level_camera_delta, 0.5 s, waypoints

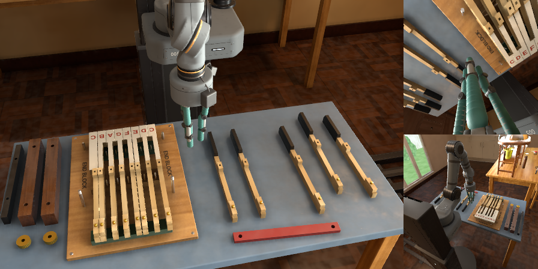R -26 740 799, 0 100 0, -98 0 -19, 26. Base. Camera 840, 0 67 74, 100 0 0

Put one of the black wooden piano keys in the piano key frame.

R535506521501500500500
